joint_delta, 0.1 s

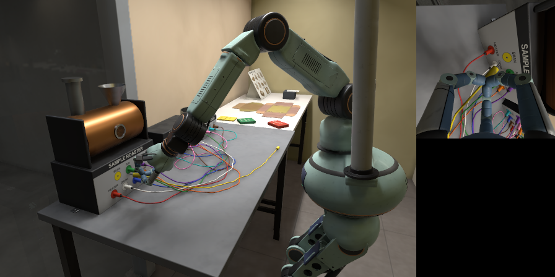R joints -46 44 93 91 -32 -11, 536 406 122, 70 4 -72, 50 -75 44, 1, tips 0 -8 133, 6 4 130, -7 7 133. Torso joints 287. Base. Camera 4 1033 534, 40 -85 -34, -91 -42 -1

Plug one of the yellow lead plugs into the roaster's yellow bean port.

R522539418625495433499t500506497i498499498m507494494 B500500500
